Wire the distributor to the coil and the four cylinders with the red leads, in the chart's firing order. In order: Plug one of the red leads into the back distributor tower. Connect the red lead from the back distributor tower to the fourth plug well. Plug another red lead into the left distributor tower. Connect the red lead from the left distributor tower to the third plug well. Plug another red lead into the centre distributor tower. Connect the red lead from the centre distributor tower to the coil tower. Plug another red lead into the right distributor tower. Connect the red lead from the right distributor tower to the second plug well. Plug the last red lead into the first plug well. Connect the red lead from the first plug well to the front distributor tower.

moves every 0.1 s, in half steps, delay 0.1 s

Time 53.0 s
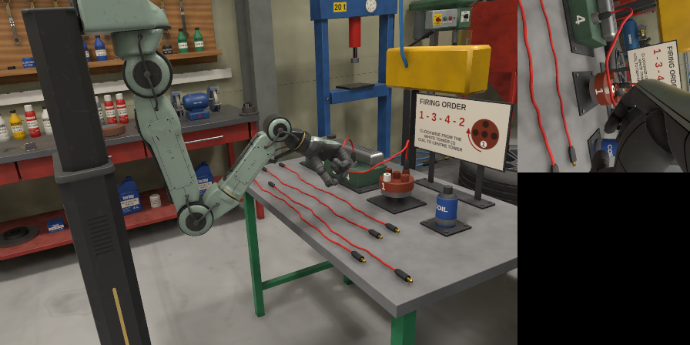C519 R557608523550576459569494572016t522532629i523581630m508552589r487548579e445615506

R600544497486528485500
R592552502484526484500
R580564497484526484500
R560572492484524484500
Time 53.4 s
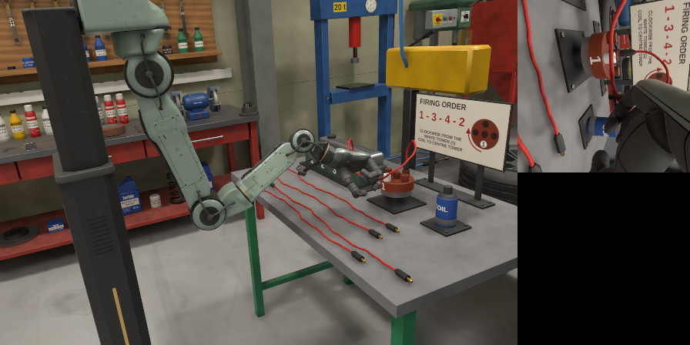C519 R578618521546567441583493556016t522532629i523581630m508552589r487548579e454613511

R541574487485520486500
R526566485489514490500
R515552486
R508534490
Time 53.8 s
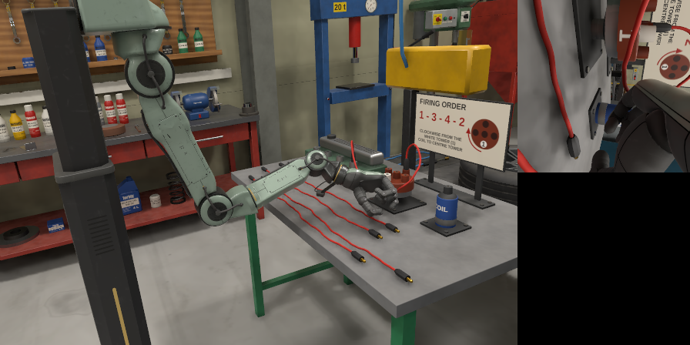C519 R586633517541557429589491544016t522532629i523581630m508552589r487548579e456612512

R502516496
hold
hold
hold
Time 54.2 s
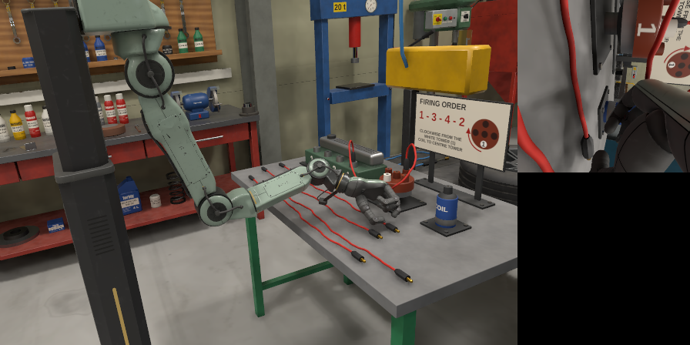C519 R586636516542557429589490545016t522532629i523581630m508552589r487548579e456612512

R510506489498502501500
R520514479
R518520483500502500500
R512524493
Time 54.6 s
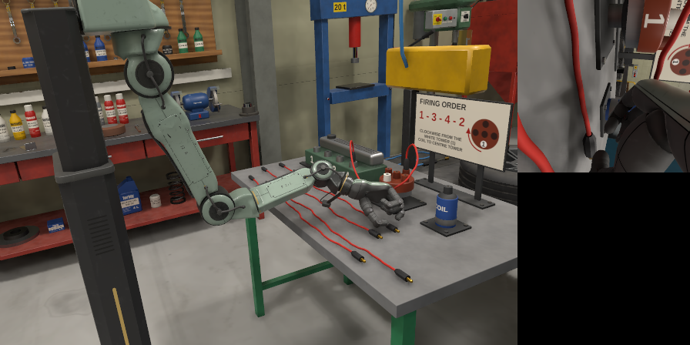C519 R589638513541557429590491544016t522532629i523581630m508552589r487548579e458612512

R516520504
R522512510
R517506509
hold
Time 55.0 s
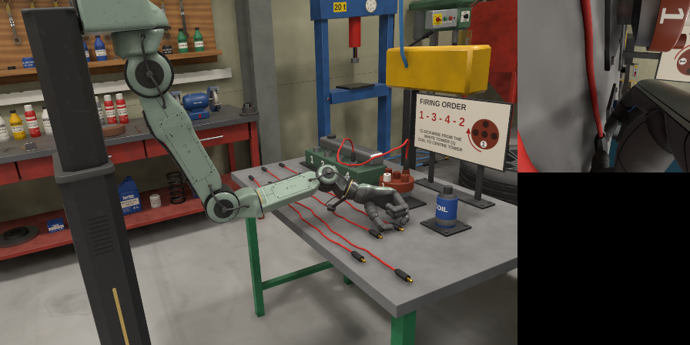C519 R593642514540557428590491543016t522532629i523581630m508552589r487548579e462610513

hold
hold
hold
hold
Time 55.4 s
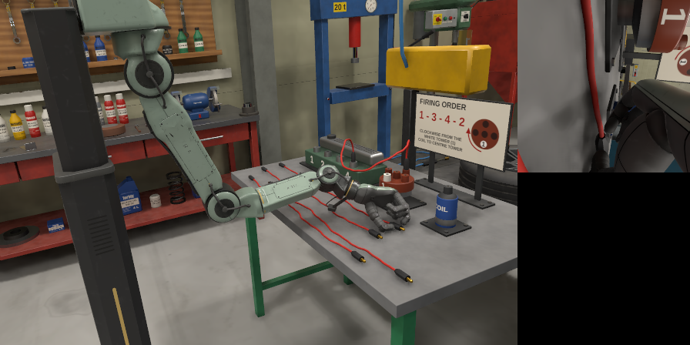C519 R593642514541557429590491544016t522532629i523581630m508552589r487548579e461610513

hold
hold
hold
R497500499500492500500
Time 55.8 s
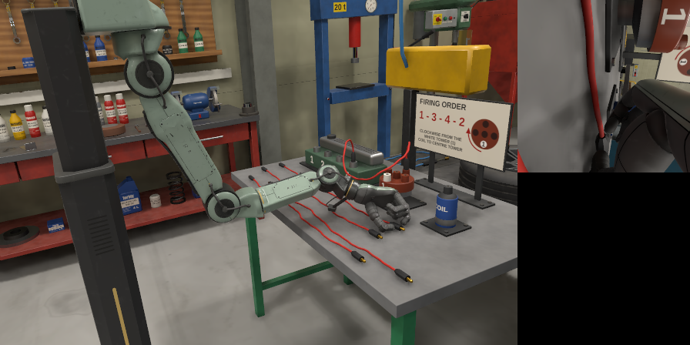C519 R593642514541557429590491544016t522532629i523581630m508552589r487548579e461610513

R496502500500484500500
R496506498500482500500
R498506497500486500500
R499506498500492500500
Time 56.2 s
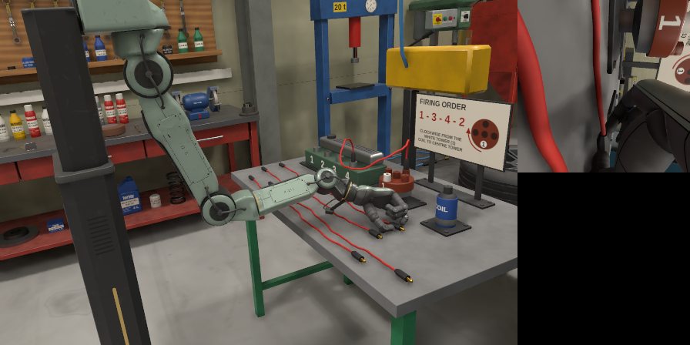C519 R592642514549557434584491554015t521533628i523581630m508552589r487548579e458612511

hold
hold
Rt502499501
hold
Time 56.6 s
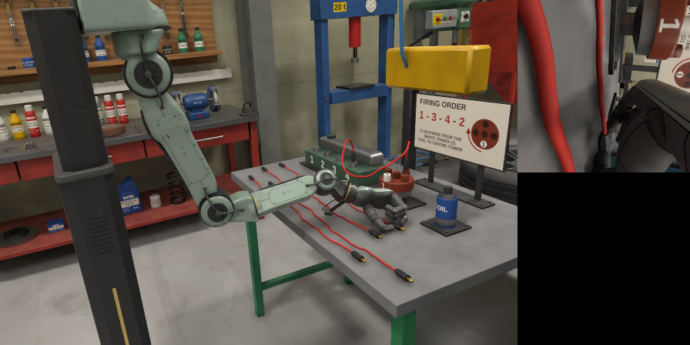C519 R592642515550557434583491555015t521533628i523581630m508552589r487548579e457612510

hold
Rt503499501
hold
hold
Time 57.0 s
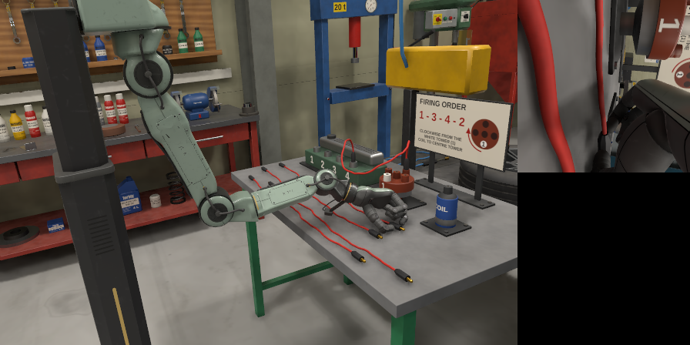C519 R592642515550557434583491555015t521533628i523581630m508552589r487548579e457612510

hold
hold
Rt503498501
Rt504498502
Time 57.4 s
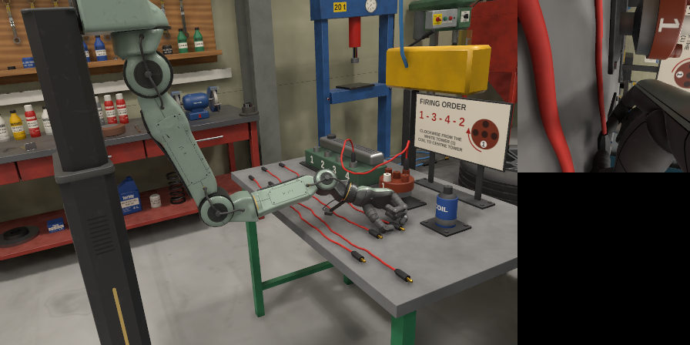C519 R593642515550557434583491555015t522532628i523581630m508552589r487548579e457612510

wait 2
Rt501501501i500498500
Rt500505500i500495500
hold
Ri501495500
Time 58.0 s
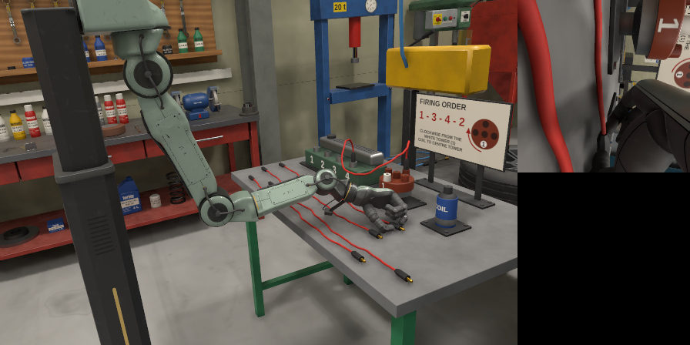C519 R592642515550557434583491555012t521534629i523578630m508552589r487548579e457612510

Ri500495500
Ri501495500
Rt501502500i500495500
Rt501503500i500498500
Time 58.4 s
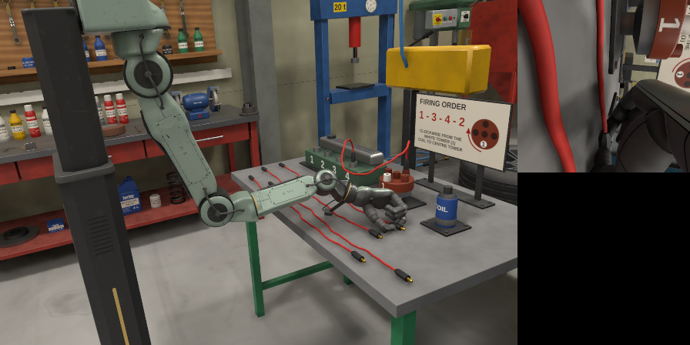C519 R592642514550557434583491555006t521537628i524572631m508552589r487548579e457612510

Rt502505498i501495497m500500499
Rt503514493i503486492m500500497r500501497
Rt505523488i505478486m500500496r500500496
Rt504523487i505477485m500500496
